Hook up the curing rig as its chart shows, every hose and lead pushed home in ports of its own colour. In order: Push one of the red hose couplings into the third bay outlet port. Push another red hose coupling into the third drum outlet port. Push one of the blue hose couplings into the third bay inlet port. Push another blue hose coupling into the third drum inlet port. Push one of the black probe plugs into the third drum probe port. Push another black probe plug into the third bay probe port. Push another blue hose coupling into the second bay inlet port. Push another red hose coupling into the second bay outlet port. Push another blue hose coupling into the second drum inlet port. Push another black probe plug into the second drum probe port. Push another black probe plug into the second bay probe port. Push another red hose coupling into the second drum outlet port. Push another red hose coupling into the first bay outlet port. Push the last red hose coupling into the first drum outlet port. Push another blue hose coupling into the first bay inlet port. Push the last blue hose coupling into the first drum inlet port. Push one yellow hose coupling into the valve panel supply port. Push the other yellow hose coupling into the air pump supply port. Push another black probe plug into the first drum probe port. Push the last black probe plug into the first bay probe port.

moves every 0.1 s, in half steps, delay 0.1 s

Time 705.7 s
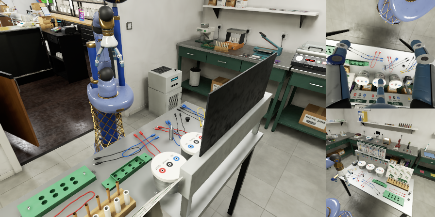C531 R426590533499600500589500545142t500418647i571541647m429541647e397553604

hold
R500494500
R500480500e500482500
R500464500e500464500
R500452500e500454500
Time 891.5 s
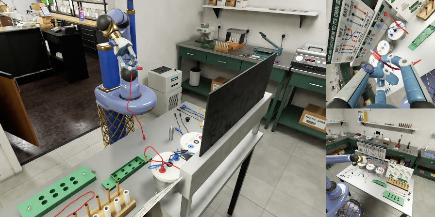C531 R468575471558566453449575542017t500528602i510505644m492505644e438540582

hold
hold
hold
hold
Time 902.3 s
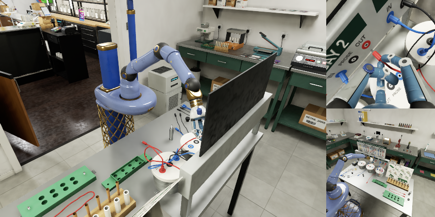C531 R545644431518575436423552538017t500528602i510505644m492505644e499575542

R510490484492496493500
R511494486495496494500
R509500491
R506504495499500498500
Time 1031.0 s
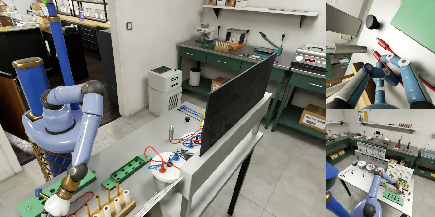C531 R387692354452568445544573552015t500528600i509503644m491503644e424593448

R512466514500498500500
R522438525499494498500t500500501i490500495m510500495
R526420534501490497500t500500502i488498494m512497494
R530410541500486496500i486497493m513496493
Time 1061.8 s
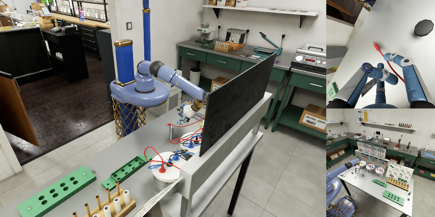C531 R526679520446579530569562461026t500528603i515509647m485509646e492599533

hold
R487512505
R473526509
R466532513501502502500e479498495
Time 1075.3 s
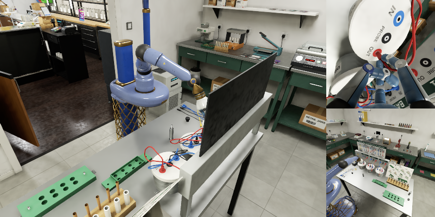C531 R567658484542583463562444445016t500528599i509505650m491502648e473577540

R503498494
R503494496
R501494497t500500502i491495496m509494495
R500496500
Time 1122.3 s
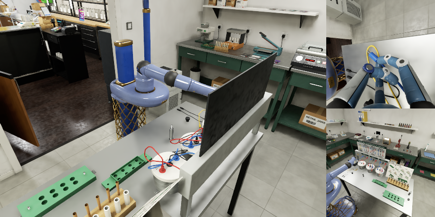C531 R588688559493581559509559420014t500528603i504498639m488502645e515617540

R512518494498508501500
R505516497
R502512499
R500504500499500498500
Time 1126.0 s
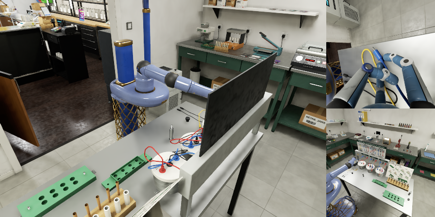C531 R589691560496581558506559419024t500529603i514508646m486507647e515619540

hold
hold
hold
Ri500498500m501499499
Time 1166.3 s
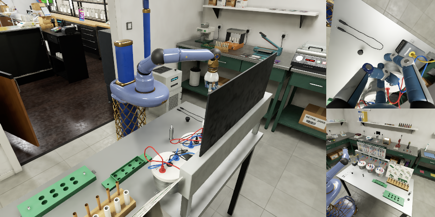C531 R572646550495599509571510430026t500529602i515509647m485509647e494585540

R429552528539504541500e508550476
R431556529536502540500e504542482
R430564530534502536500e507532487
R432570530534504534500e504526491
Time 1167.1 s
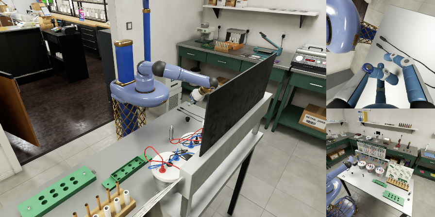C531 R545673563456575549550566445026t500529602i515509647m485509647e496600534

R480552513e501524493
R490532507e500516496
R497516504
R498508501
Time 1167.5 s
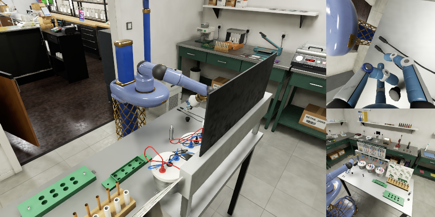C531 R542681565454573551549568446026t500529602i515509647m485509647e496603533

hold
R500500500
hold
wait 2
R487512514500496500500
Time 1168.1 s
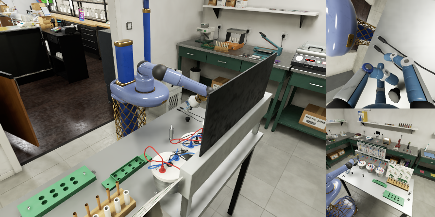C531 R542682565454573551549568445026t500529602i515509647m485509647e496604533

R473526525500492500500
R466532531500490500500
R470530529500492500500
R477528521
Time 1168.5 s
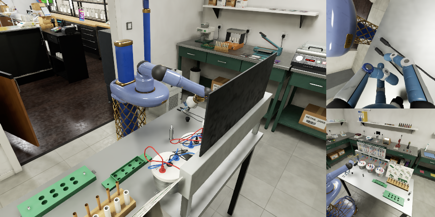C531 R537687570452573548552568448026t500529602i515509647m485509647e495605532

R486524512
R496518505
R499514503
R500510500
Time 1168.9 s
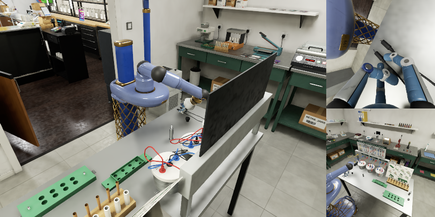C531 R535691572451573548552568449024t500529602i514507646m485507646e495607532

Ri502505502m499505502
Ri503509503m498509503
Ri505512504m497513504
Ri490502500m509503501
Rt500499499i483495491m517496491
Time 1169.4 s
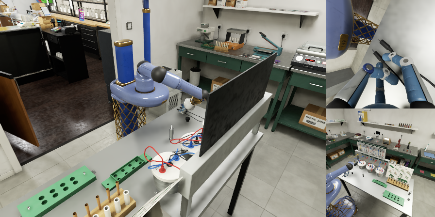C531 R535691572451573548552568449023t500529602i514506646m486506646e495607532

Rt500499498
Ri491499494m510500494
Ri492501497m508502497
Rt500500501i493501497
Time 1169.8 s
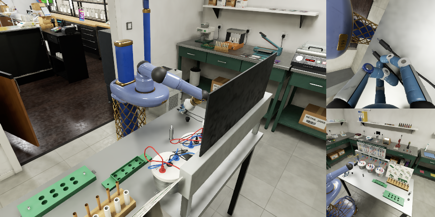C531 R534692572451573548552568449014t500528600i508503643m492503643e495607532

Rm507502497
hold
hold
hold
hold
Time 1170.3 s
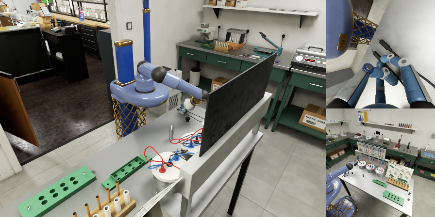C531 R534692572451573548552568449015t500528601i508504643m491503643e495607532

R500480500
R502454499
R505420497495498496500
R512398494491498491500
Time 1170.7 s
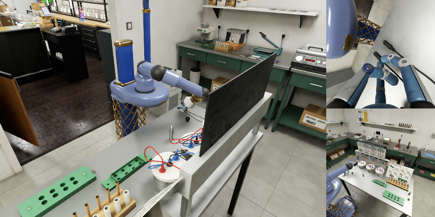C531 R535683572452574547553567448016t500528601i508505643m491505644e493601533

R520386490489500488500
R527384486487500484500
R537388481484500481500
R544392475481500481500
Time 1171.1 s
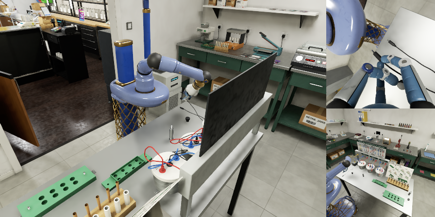C531 R540663569460582540559557443016t500528601i508505643m491505644e489588537

R549398473480500479500
R553400468477500478500
R557404466476498476500
R559408465476498474500
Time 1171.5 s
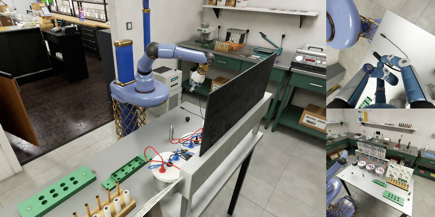C531 R551642562473593526567537436015t500528601i508505643m491505644e486575544

R560412464475500473500
R561416462473500474500
R563418461472498472500
R564422458472500472500
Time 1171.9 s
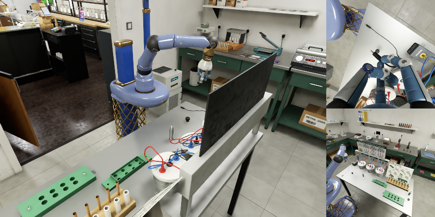C531 R565622553494600505573508432016t500528601i508505643m491505644e488566553

R567424454471500470500
R569428451471500470500
R571436445471498470500
R570450439471498470500
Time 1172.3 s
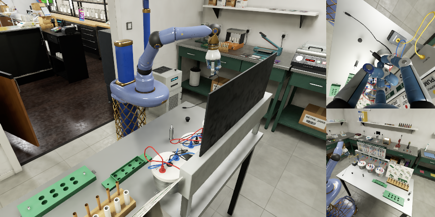C531 R580607542514598486572480433015t500528601i508505643m491505644e492563558

R559478427471500470500
R543510417471500470500
R508546415472500472500e439500473
R476572427474500471500e410494474
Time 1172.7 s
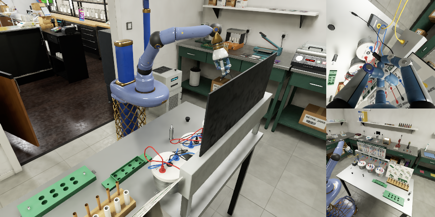C531 R589608526532589468566455440016t500528601i508505643m491505644e489563556

R454586436475500473500
R447592442476498474500
R448594443479498477500
R451596440482498478500
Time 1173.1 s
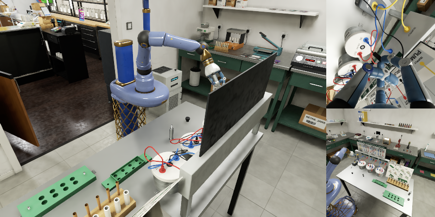C531 R581623515545577455558436449015t500528601i508505643m491505644e475561555

R462594432484500481500e472516481
R474592428486498482500
R492582432489498488500
R504568442494500492500
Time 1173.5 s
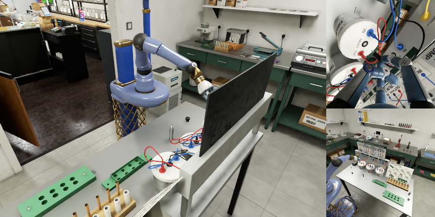C531 R575643499555564447549423458015t500528601i508505643m491505644e468567548

R510546459
R508528476499500498500
R503514487
R501508493
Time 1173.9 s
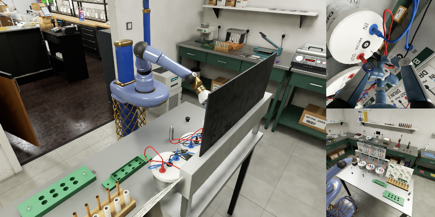C531 R576649492556563446547422459015t500528601i508505643m491505644e469575542

hold
hold
hold
hold
R499506503503500496500
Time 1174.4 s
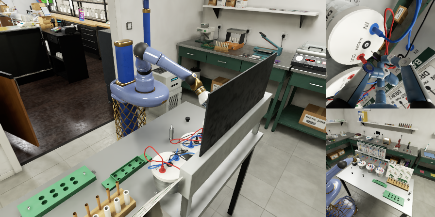C531 R576650492556563446547422459015t500528601i508505643m491505644e469575541

R496512505505500493500
R494516505508500489500
R496516505509500491500
R499514503
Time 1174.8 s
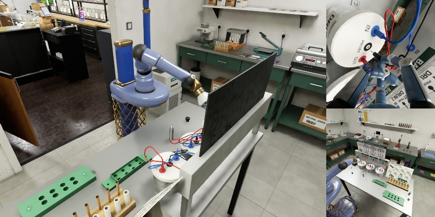C531 R576652493560562448543421456015t500528601i508505643m491505644e466579539

R500512500
R501508497
R500506496e503504496
R500508496e503504496
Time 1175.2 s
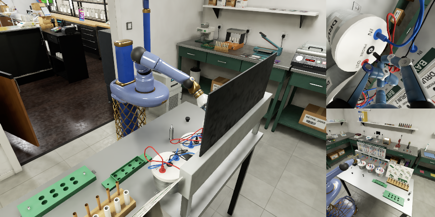C531 R576654493560562449542422455015t500528601i508505643m491505644e466580538

R501508497e503506496
R500508500e501506497
R500506500e498506496
R498504501e499504498
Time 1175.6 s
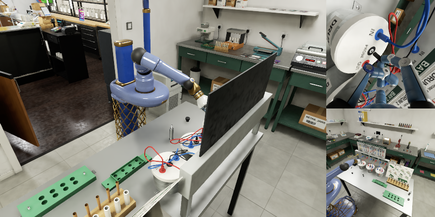C531 R576656492560562450542422455016t500528601i508505643m491505644e466581537

Re499502498
hold
hold
R500502500
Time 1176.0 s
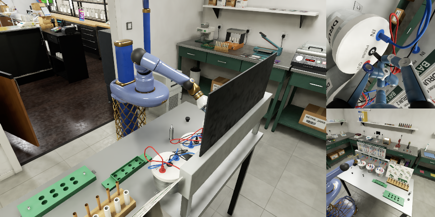C531 R576656493560562449542422455016t500528601i508505643m491506644e466582537

R501504502507498510500
R501504502513496520500
R503502501516494526500e555450537
R502502499516494528500
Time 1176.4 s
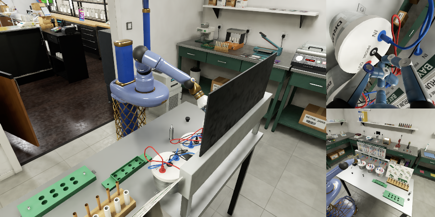C531 R575657493557568453548426452016t500528601i508506644m491507644e470577540

R501502497516494528500
R500508500516494528500
R499514503512496519500
R497520504
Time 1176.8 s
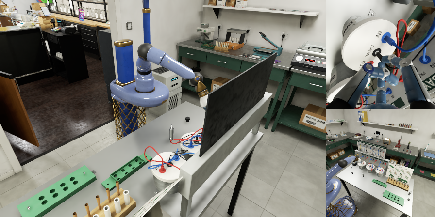C531 R575657493543583464563444447018t500528601i508507644m491508644e476578540

R496522505
R496522505t500501501
R497516506i493494496
Rm508492496
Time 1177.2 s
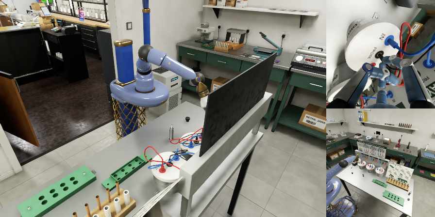C531 R575659493543583465564445447021t500528602i508510644m491511645e476578540

R500506500t500499498m509491495
R504496495
R506490495
R504486498
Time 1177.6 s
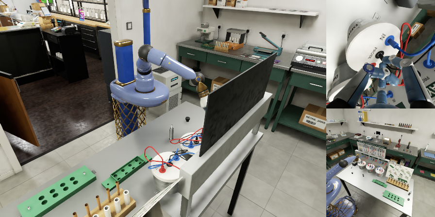C531 R575658493542584465564445447018t500528600i508506644m491508645e477578540

R502488499
hold
Rt500501501m508498495
Rt500501502m508498496
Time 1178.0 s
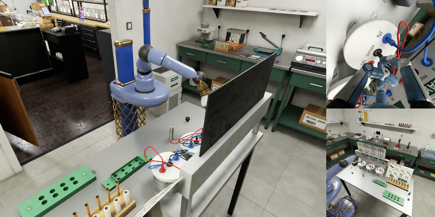C531 R575657493542584465565446446012t500528601i505503642m493505643e477578540

Ri508505505m492503503
Ri510506505
Rt500499498i509505504m493503503
hold
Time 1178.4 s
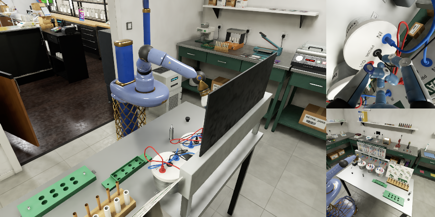C531 R576657493542584465565446446024t500528602i513508646m486508646e477578540

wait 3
Rt500500501
Rt500501501
Rt500501502
hold
hold
R491484509
R484466522
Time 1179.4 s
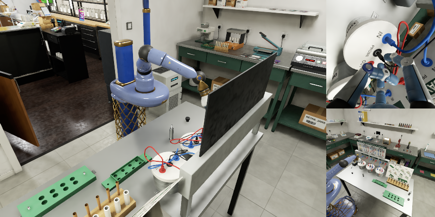C531 R576657493542584465565446446026t500529602i515509646m485508646e477578540

R481450546505502506500
R486448568512502514500
R502466587521502523500
R517490595526502529500
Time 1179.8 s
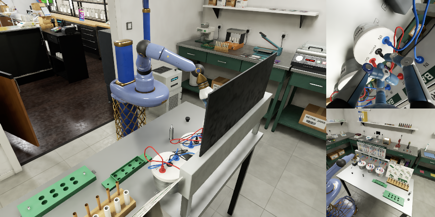C531 R572647504536588469567452443026t500528602i515509646m485509646e475570545

R532514594530502532500
R537528589531502534500
R539540584530502536500
R541546580529502535500
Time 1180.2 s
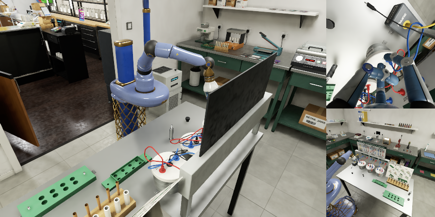C531 R578651523515598488573480435026t500529602i515509646m485509646e492576545

R541556576527502531500
R538564570524502528500
R530566559517502520500
R522564543511502512500
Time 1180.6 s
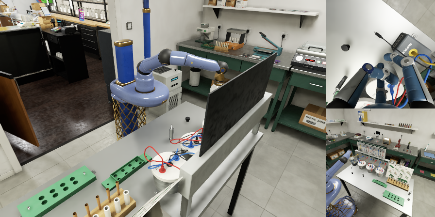C531 R585663538494600506573509433026t500529602i515509646m485509646e511590546

R510546524505500504500
R503530510
R502516504
R501508502
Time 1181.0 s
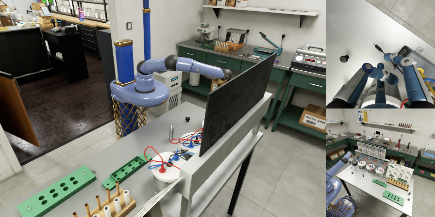C531 R587672543490599509573513433026t500529602i515509646m485509646e514594546

R500502500500500500500
hold
R500500500
hold
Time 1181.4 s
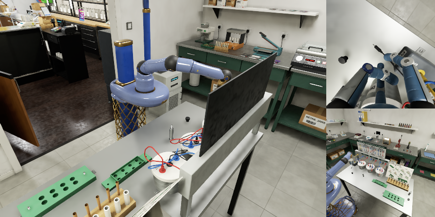C531 R588672543490599509573513433026t500529602i515509646m485509646e514594546

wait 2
R493520504499500498500
R486542507498498496500
R482554509
R486552507498498496500
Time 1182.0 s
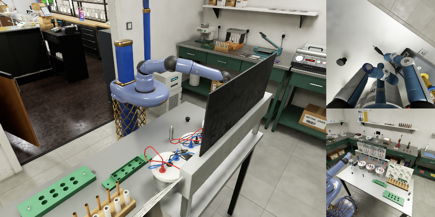C531 R586677544491599508573512433026t500528602i515509646m485509646e513595545

R492540502
R500528496
R503516494500500500500
R505512497
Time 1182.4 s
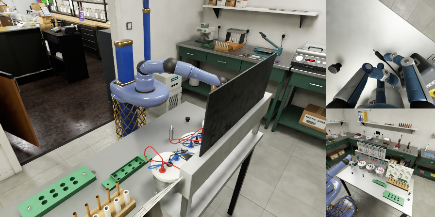C531 R585686544492599507574511434026t500529602i515509646m485509646e513598543

R502506499
hold
hold
hold
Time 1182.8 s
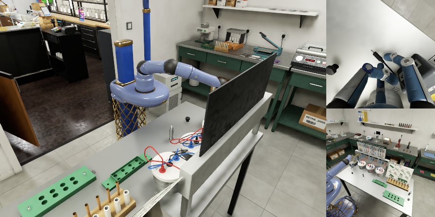C531 R585687544492599507574511434026t500529602i515509646m485509646e513599543

R500502500
hold
R500502500
hold
hold
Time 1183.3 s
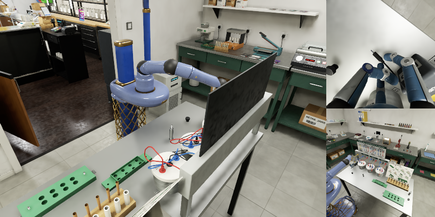C531 R585687544492599507574511434026t500528602i515509646m485509646e513599543

hold
Ri486492492m514492492
Ri485491491m515491491
Ri485491490m515491490
Ri485493489m515493489
